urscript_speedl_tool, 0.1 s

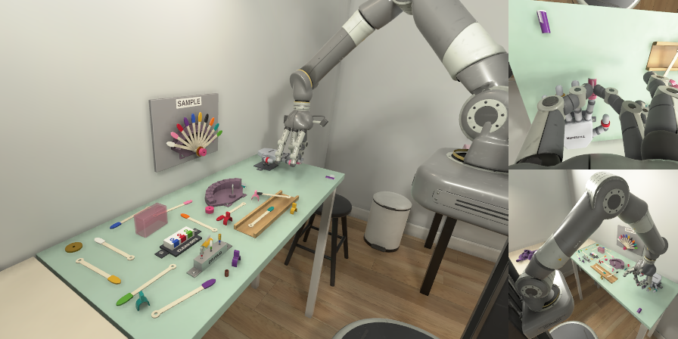R 181 335 996, 0 99 -13, -56 -11 -82, 0, tips 0 -12 175, 30 95 176, 0 10 178, -30 95 176. Camera 423, 2 37 93, 100 -6 0

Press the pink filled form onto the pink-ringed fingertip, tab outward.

speedl(in_tool([0.000, 0.000, 0.000, 0.00, 0.00, 0.00]), a=5)
rq_move(248)
set_thumb([0.000, -0.011, -0.008])
set_index([0.000, 0.000, 0.000])
set_middle([0.000, 0.017, -0.007])
set_ring([0.000, 0.000, 0.000])
